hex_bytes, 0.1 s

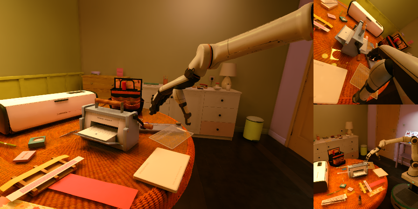R 64 213 661, 1 100 5, -80 -2 60, 136, tips 21 -25 170, 30 158 172, 6 158 173, -18 159 167, -40 155 140. Base. Camera 363, 1 24 97, 100 -5 0

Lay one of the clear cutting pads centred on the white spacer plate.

7C285087D8198117FD000800800800800800800800800800800800800800800800800800800
